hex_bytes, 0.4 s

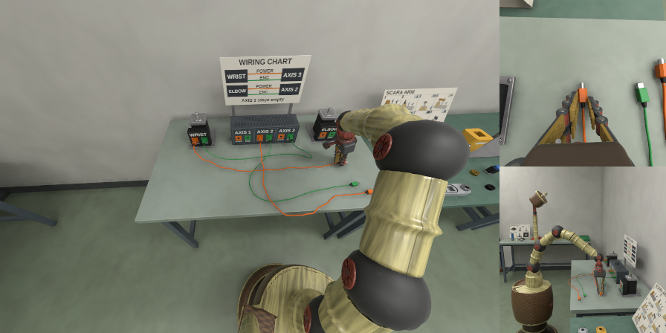R 472 675 544, 32 95 5, 14 0 -99, 19. Camera 702, 0 80 60, 100 0 0

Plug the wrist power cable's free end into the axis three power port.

8007F97A57FD7FD7F1FFF
